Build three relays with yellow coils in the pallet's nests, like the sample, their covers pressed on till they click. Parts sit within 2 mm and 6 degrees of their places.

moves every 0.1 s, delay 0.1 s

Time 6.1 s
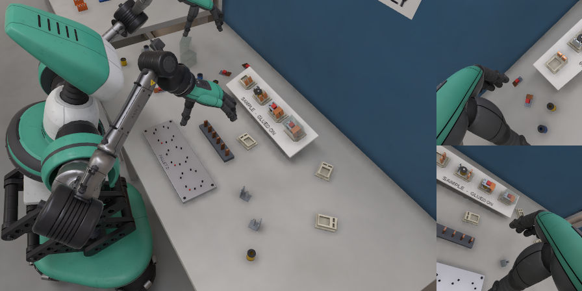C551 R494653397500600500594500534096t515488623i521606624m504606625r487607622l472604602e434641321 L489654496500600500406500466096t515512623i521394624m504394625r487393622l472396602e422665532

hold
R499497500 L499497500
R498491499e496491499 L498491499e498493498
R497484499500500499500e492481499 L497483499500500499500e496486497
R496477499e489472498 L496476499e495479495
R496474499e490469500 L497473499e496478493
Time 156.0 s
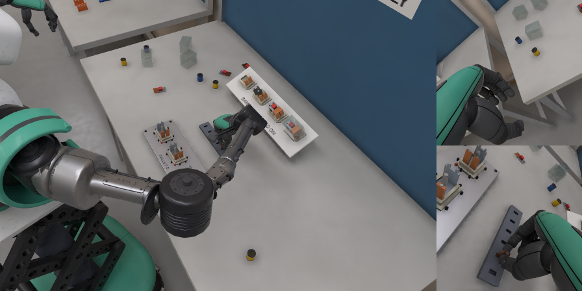C551 R506703418500600500449500586000t515539623i516555625m506544573r490540565l479539559e487634325 L351666511500600501418501443039t515480624i521426625m504426625r488425622l472423609e266621444

R501498500r500500497l501500497
R501494500m500500497r500500497l501501498
R500490500m500500497r500500497l501501498
R500486500m500500497r500500497l500500498
R500484500t501509497m500500497r500500497l500500498
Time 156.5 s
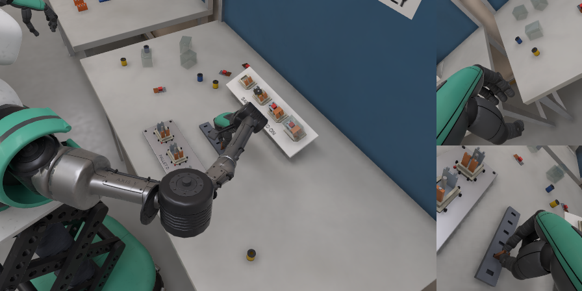C551 R506700418500600500449500586000t515539623i517555625m506544568r490540560l479540554e487633325 L351666511500600501418501443039t515480624i521426625m504426625r488425622l472423609e266621444

R500488500
Rm500500497r500501498l500501498
hold
Rm500500497r500501498l500501498
hold
R496496493
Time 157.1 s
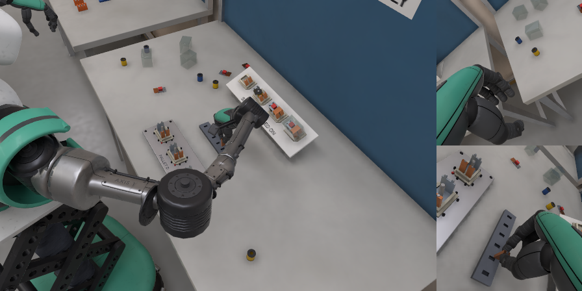C551 R506697418500600500449500586000t515540623i517555625m506544563r490541556l478541551e487633324 L351666511500600501418501443039t515480624i521426625m504426625r488425622l472423609e266621444

R489491482500501501500m500501499r499502499
R480485469501502501500
R473482458502503501500
R470479452502503501500
R470479449502503502500
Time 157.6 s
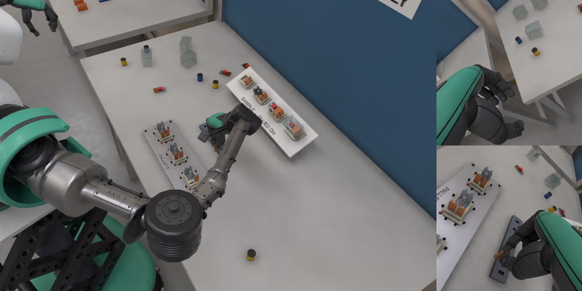C551 R497691404499600502452498588000t515540623i517555625m506545562r490543556l478542551e477635305 L351666511500600501418501443039t515480624i521426625m504426625r488425622l472423609e266621444

R469481451501503502500e457515451
R468486452501503502500
R473498463501503502500
R484515477
R494525492
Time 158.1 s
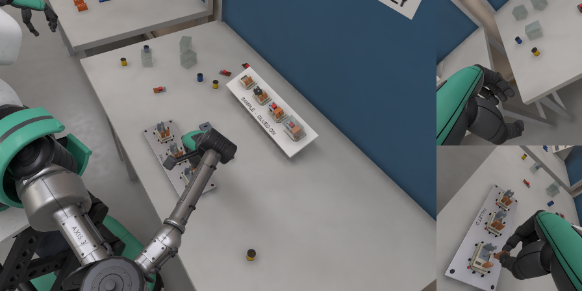C551 R482687382498600505457494590000t515540623i517555625m506545562r490543556l478542551e458641285 L350666511501600501418501443039t515480624i521426625m504426625r488425622l472423609e266621444

R502526500
R505521504500500501500
R504515503
R501509502t503509497
hold
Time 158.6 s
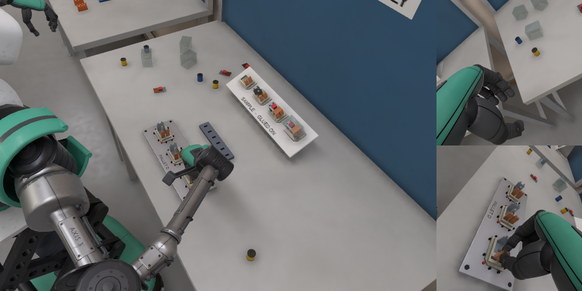C551 R483697383496600505457494590000t516540623i517555625m506545562r490543556l478542551e460640286 L351666511500600501418501443039t515480624i521426625m504426625r488425622l472423609e266621444

hold
hold
R500501500501499499500
R500502500502498499500
R500503500
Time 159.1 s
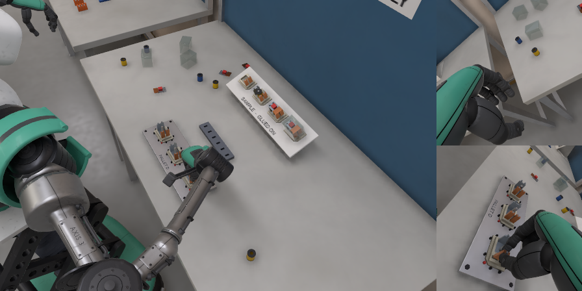C551 R483697383497600506456493589000t516540623i517555625m506545562r490543556l478542551e460640286 L351666511500600501418501443039t515480624i521426625m504426625r488425622l472423609e266621444

R500504500
R500504500
R500504499
hold
hold
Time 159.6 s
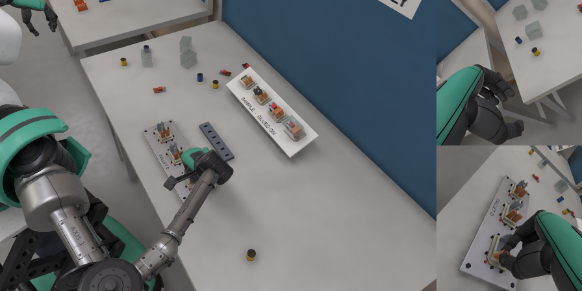C551 R483699383497600506455493589000t516540623i517555625m506545562r490543556l478542551e460640286 L351666511500600501418501443039t515480624i521426625m504426625r488425622l472423609e266621444

R500500500
hold
hold
R500501500
R500503500
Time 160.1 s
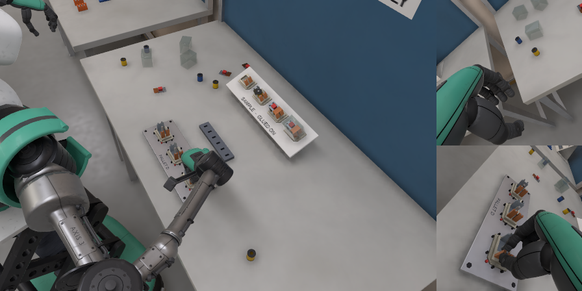C551 R483699383497600506455493589000t516540623i517555625m506545562r490543556l478542551e460640286 L351666511500600501418501443039t515480624i521426625m504426625r488425622l472423609e266621444

hold
Rt501507498i501493498
R500501500t500502499i500498499
Rt500499500i500501500
Rt500499500i500501500
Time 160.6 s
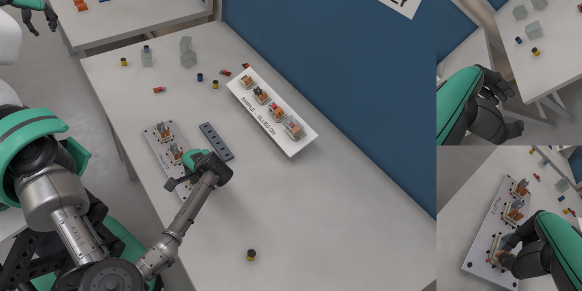C551 R483700383497600506455493589000t516538624i517556625m506545562r490543556l478542551e460640287 L351666511500600501418501443039t515480624i521426625m504426625r488425622l472423609e266621444

Rt500498500i500502500
Ri500502500
Rt501498500
Rt500498500i499502500m500500502r500499502l500499501
Rt499497500i499502500m500497504r501497503l501497503
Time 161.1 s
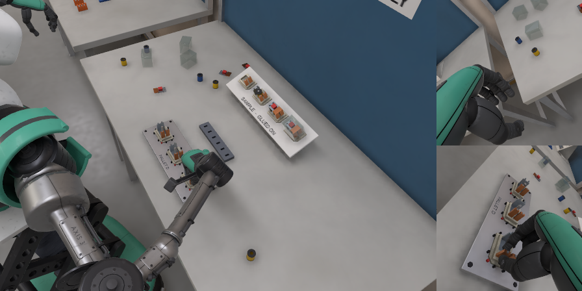C551 R483700383497600506455493589001t516536624i516559625m506545564r490542557l478541551e460640287 L351666511500600501418501443039t515480624i521426625m504426625r488425622l472423609e266621444

Rm500500505r500498506l501498505
R500497500t499498501m500498505r500499504
R502485499m500500507l500500502
R505473495500502500500r500500502l500500502e493505496
R516475481499507500500i500501500m500501504r500500502e486507491
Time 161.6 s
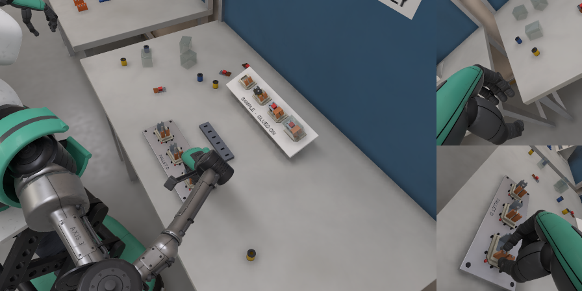C551 R485693381498600507457493590003t515533625i516560625m506543573r490540562l478539557e459641286 L351666511500600501418501443039t515480624i521426625m504426625r488425622l472423609e265621444

R526486465498512500500t500497500i499503500r500500502e478506486
R534498454498515500500t500491500i499509500r500500502l500500502e476504486
R536503452498516500500t500488500i499512500m500500501r500500502e477505488
R537505453497517501500r500500502e482504491
R536504455497517500500l501500501e487502494
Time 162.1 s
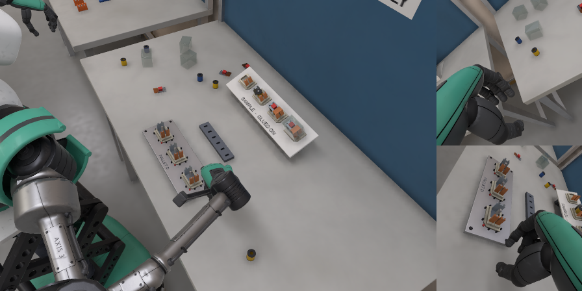C551 R502693359498600504483496598021t515522625i515572625m507544574r490540565l478539559e448644280 L351666511500600501418501443039t515480624i521426625m504426625r488425622l472423609e265620444

R535503455498517500500e489501495
R535503454498516500500e491501496
R536503454497516500500e496499497
R535504457497516499500e500498499
R529509466498514499500e501499499
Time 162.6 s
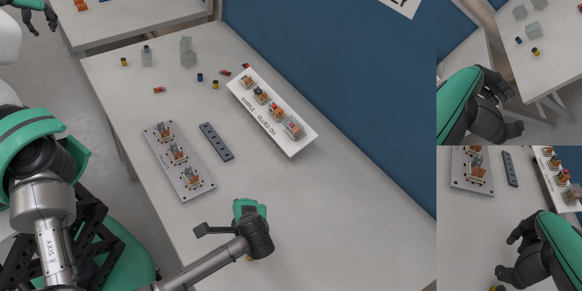C551 R519695338499600501509499600022t515521625i515573625m507544574r490540566l479539559e445644278 L351666511501600501418501443039t515480624i521426625m504426625r488425622l472423609e265620444

R520515476498510499500e501501500
R511517488499505499500e502502500
R504513497e501501500
R500507501e500501500
Re500500500
